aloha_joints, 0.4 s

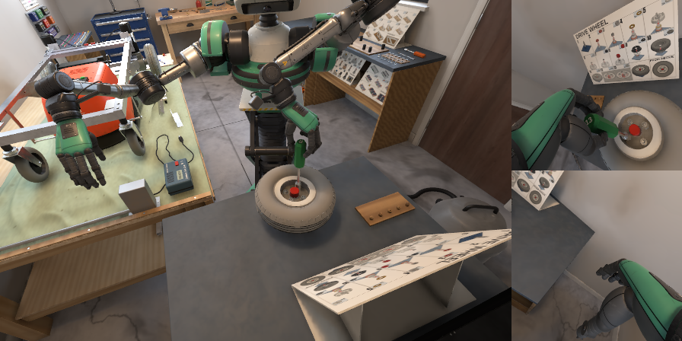R joints 64 52 -23 66 72 -87 -29, 584 -436 281, 0 0 -100, 89 46 0, 95, tips 15 -8 124, 21 102 126, 4 102 125, -12 103 122, -27 100 104. L joints 133 17 -126 102 98 -89 134, 473 102 254, 1 -1 -100, -45 -89 0, 24, tips 16 -27 124, 24 -66 125, 6 -66 125, -10 -40 58, -21 -40 53. Torso joints 320. Base. Camera 1016 49 690, -72 -11 -69, -8 99 -7
[2.319, 0.293, -2.199, 1.778, 1.703, -1.558, 2.342, 0.25, 0.016, -0.027, 0.124, 0.024, -0.066, 0.125, 0.006, -0.066, 0.125, -0.010, -0.040, 0.058, -0.021, -0.040, 0.053, 1.123, 0.902, -0.401, 1.156, 1.252, -1.516, -0.507, 0.99, 0.015, -0.008, 0.124, 0.021, 0.102, 0.126, 0.004, 0.102, 0.125, -0.012, 0.103, 0.122, -0.027, 0.100, 0.104, 0.320, 0.000, 0.000, 0.000]

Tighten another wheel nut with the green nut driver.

[2.379, 0.628, -2.208, 2.082, 1.350, -1.139, 1.644, 0.10, 0.016, -0.041, 0.121, 0.023, -0.059, 0.123, 0.006, -0.058, 0.122, -0.011, -0.042, 0.056, -0.021, -0.041, 0.052, 1.123, 0.903, -0.401, 1.159, 1.252, -1.517, -0.505, 0.99, 0.015, -0.009, 0.124, 0.021, 0.102, 0.125, 0.004, 0.102, 0.125, -0.012, 0.103, 0.122, -0.028, 0.102, 0.104, 0.319, 0.000, 0.000, 0.000]
